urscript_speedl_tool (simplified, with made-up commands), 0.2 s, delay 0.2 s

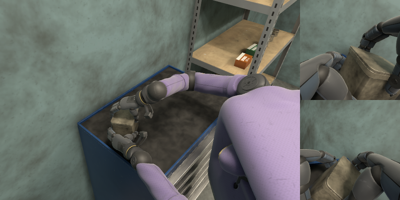R -80 678 687, -13 98 13, -97 -16 18, 83, tips 15 -6 105, 26 93 106, 7 93 106. L -86 734 659, 10 41 91, 99 4 -13, 83, tips 17 11 104, 26 -88 106, 7 -88 106. Camera 783, 2 65 76, 100 -3 0

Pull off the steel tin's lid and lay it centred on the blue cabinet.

right: speedl(in_tool([-0.002, 0.005, -0.022, 0.00, 0.00, 0.00]), a=5)
right: rq_move(45)
right: set_thumb([0.007, -0.003, 0.002])
right: set_index([0.000, 0.000, 0.000])
right: set_middle([0.000, 0.000, 0.000])
left: speedl(in_tool([-0.018, 0.003, 0.006, -0.01, -0.07, 0.01]), a=5)
left: rq_move(42)
left: set_thumb([-0.002, 0.005, 0.001])
left: set_index([0.000, 0.000, 0.000])
left: set_middle([0.000, 0.000, 0.000])
